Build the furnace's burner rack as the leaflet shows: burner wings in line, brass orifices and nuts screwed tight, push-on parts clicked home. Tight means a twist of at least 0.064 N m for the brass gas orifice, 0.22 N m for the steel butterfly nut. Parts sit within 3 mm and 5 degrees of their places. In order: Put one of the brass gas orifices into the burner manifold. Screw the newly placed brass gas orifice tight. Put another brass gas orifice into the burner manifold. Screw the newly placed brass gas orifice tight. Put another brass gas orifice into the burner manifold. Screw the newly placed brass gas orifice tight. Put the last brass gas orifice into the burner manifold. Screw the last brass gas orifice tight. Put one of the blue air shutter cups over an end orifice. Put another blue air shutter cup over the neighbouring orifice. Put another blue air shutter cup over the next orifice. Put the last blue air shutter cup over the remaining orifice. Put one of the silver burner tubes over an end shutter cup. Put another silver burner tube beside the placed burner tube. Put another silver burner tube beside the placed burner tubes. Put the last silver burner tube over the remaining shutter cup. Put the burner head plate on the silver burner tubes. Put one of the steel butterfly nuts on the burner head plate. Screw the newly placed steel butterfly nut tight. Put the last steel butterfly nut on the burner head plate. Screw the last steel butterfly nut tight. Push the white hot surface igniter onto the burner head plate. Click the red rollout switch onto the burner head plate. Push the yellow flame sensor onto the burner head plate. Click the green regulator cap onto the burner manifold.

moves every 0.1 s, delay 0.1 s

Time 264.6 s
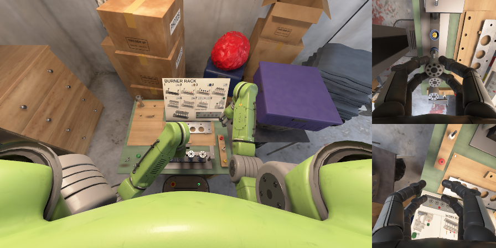C562 R562663345500600500406500465031t518477647i518523646m482523646r482477647e552615270 L492658296500600500502500600016t519516645i518484645m482485645r482516645e442619242 E500562

hold
hold
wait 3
L501501500i501515494m501515494r501484494
L501502500
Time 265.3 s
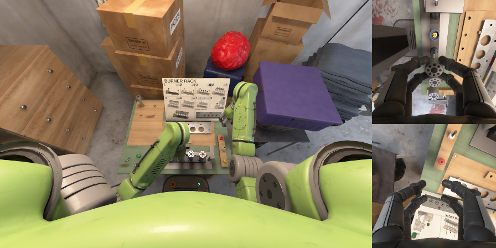C562 R562663345500600500406500465031t518477647i518523646m482523646r482477647e552615270 L492659296500600500502500600016t519516645i518484645m482485645r482516645e442619242 E500562

L501503500i501515494m501515494r501484494
L501504499i501515494m501515494r501484494
L500505499i501515494m501515494r501484494
L500505499i501515494m501515494r501484494
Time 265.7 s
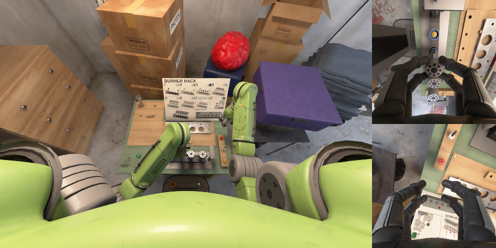C562 R562663345500600500406500465031t518477647i518523646m482523646r482477647e552615270 L492661296500600500502500600016t519516645i518484645m482485645r482516646e442621242 E500562

L500505499i501515494m501515494r501484494
L500504499i501515494m501515494r501484494
L499505499i501515494m501515494r501484494
L499505499i501515494m501515494r501484494
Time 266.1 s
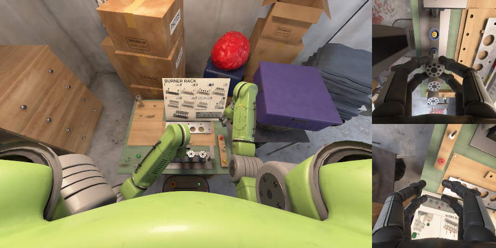C562 R562663345500600500406500465031t518477647i518523646m482523646r482477647e552615270 L492663296500600500502500600016t519516645i518484645m482485645r482516646e442622242 E500562

L500505499i501515494m501515494r501484494
L500504499i501515494m501515494r501484494
L500504499t499489495i501515493m501515494r501484493
L500503499i501515493m501515494r501484493
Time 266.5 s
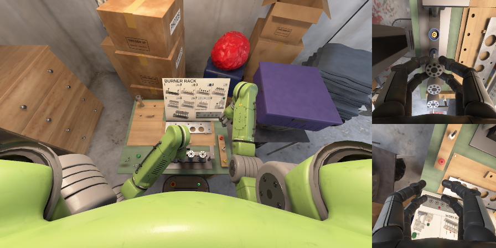C562 R562663345500600500406500465031t518477647i518523646m482523646r482477647e552615270 L492665296500600500502500600016t519516645i518484645m482485645r482516646e442624242 E500562

Li501515494m502515494r502484494
L499501499i502516494m502515494r502484494
Li502516494m502515494r502484494
Li502516494m502515494r502484494
